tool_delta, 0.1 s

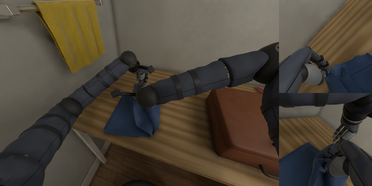R -20 393 376, -15 96 22, 0 -23 97, 0, tips 14 48 121, 22 58 127, 3 55 125, -12 49 122, -28 50 109. L 22 393 506, 1 100 2, -53 2 -85, 0, tips 14 -47 121, 22 -54 126, 5 -55 125, -13 -49 122, -28 -51 110. Base. Head 6 43. Camera 1297, 0 68 73, 100 0 0

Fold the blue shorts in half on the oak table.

R513501521499502499500t506532479i496471486m502489494r500501500l500501500 L484505518499500499500t507468479i497524488m499511495r500500500l500499500 B500500500
